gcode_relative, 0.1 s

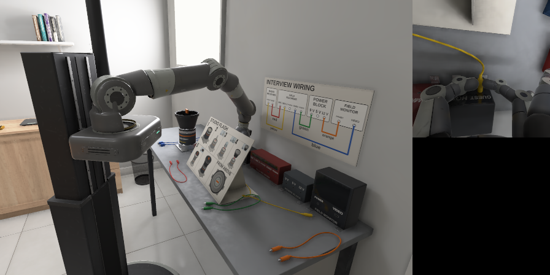R 458 578 37, -13 3 -99, -54 83 10, 5, tips 0 -17 157, 30 126 156, 0 11 160, -30 114 166. Base. Camera 463 -691 579, -14 93 -33, 99 15 1

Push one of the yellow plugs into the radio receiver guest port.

G91 G1 X0.0 Y0.0 Z0.0 A0.0 B0.0 C0.0 S8.1
M100 (thumb) 0.0 -1.5 -0.2
M100 (middle) 0.0 1.1 0.0
